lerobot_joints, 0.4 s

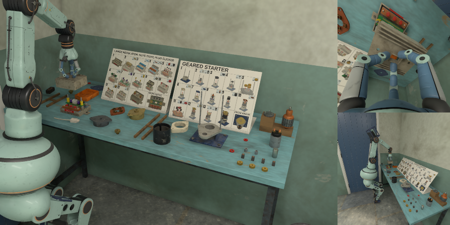R joints -12 -5 118 -3 56 -76, 342 72 186, 1 0 -100, 1 100 0, 22, tips 0 -18 145, 17 9 145, -17 10 146. Torso joints 181. Base. Camera -931 -1087 783, 81 38 -44, 43 -90 1
{"j1.pos": -12.1, "j2.pos": -5.0, "j3.pos": 117.6, "j4.pos": -2.6, "j5.pos": 56.1, "j6.pos": -76.3, "grip.pos": 15, "thumb_x.pos": 0.0, "thumb_y.pos": -17.7, "thumb_z.pos": 145.0, "index_x.pos": 17.0, "index_y.pos": 9.1, "index_z.pos": 145.5, "middle_x.pos": -17.1, "middle_y.pos": 9.6, "middle_z.pos": 145.7, "t1.pos": 180.8, "forward.pos": 0.0, "left.pos": 0.0, "turn_left.pos": 0.0}

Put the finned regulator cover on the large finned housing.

{"j1.pos": -7.4, "j2.pos": -7.5, "j3.pos": 127.0, "j4.pos": -2.3, "j5.pos": 49.4, "j6.pos": -81.3, "grip.pos": 5, "thumb_x.pos": 0.0, "thumb_y.pos": -6.6, "thumb_z.pos": 139.3, "index_x.pos": -3.5, "index_y.pos": 2.3, "index_z.pos": 134.8, "middle_x.pos": 3.6, "middle_y.pos": 1.9, "middle_z.pos": 134.7, "t1.pos": 180.8, "forward.pos": -0.1, "left.pos": -0.2, "turn_left.pos": 0.0}
